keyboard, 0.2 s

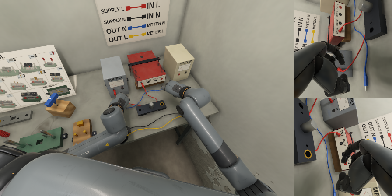R 134 543 434, 11 81 57, -83 -24 50, 11, tips 17 27 108, 26 66 109, 6 43 75, -13 41 66. L -153 547 346, -50 78 38, -51 10 -86, 11, tips 17 -27 108, 26 -66 109, 6 -44 75, -13 -41 67. Base. Head 12 55. Camera 634, 0 82 58, 100 0 0

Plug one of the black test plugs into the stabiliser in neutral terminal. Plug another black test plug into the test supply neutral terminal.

R> d29 f2 s7 e8 l1 L> d5 s15 i1 q7 l2
